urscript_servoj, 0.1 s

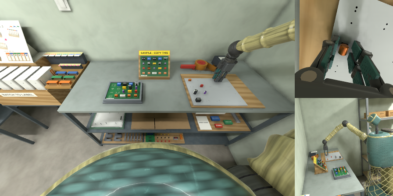R joints 143 41 -2 90 -40 -52 93, 726 -603 44, -1 -1 -100, -100 8 1, 30. Torso joints 510. Base. Camera 128 -7 554, 65 -5 -76, -7 -100 0
servoj([2.5028, 0.7146, -0.0379, 1.5717, -0.7017, -0.9126, 1.6196])
rq_move(186)
set_torso([0.510])
set_base([0.000, 0.000, 0.0000])

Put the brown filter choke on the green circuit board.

servoj([2.5023, 0.7149, -0.0367, 1.5698, -0.7004, -0.9150, 1.6185])
rq_move(254)
set_base([0.000, 0.000, -0.0004])
